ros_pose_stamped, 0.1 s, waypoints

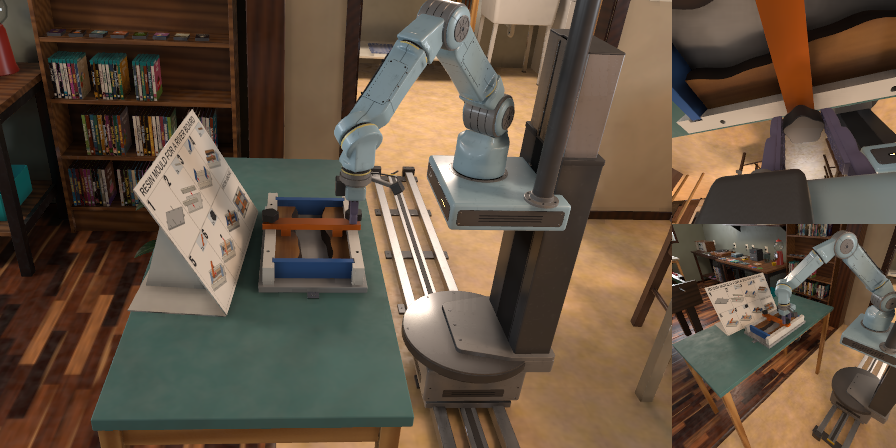R 460 399 893, -1 0 -100, -2 -100 0, 37. Base. Camera 603 1590 1555, -8 -87 -49, -100 6 5
pose: {position: {x: 0.4595, y: 0.3994, z: 0.8934}, orientation: {x: -1.000, y: 0.009, z: 0.004, w: 0.000}}
gripper: {position: 0.0372}
base: {forward: 0.0000, left: 0.0000, turn_left: 0.000}

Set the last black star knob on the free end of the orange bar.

pose: {position: {x: 0.4655, y: 0.3990, z: 0.8914}, orientation: {x: -0.978, y: 0.208, z: 0.004, w: 0.001}}
gripper: {position: 0.0257}
base: {forward: 0.0000, left: 0.0006, turn_left: 0.000}
